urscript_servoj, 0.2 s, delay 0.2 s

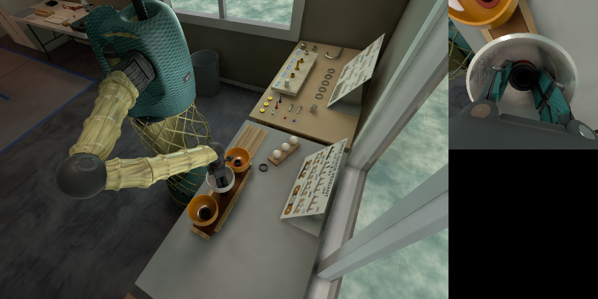R joints 111 61 34 131 -109 -56 28, 494 -306 174, 1 0 -100, 69 -73 0, 51. Torso joints 827. Base. Camera 828 -752 1144, -33 51 -80, 90 43 -10
servoj([1.9392, 1.0589, 0.5992, 2.2941, -1.8971, -0.9741, 0.4914])
rq_move(140)
set_torso([0.827])
set_base([0.000, 0.000, 0.0000])

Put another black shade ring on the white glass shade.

servoj([1.8559, 1.1092, 0.7021, 2.2929, -1.9203, -1.0316, 1.3380])
rq_move(161)
set_torso([0.828])
set_base([0.000, 0.000, -0.0002])
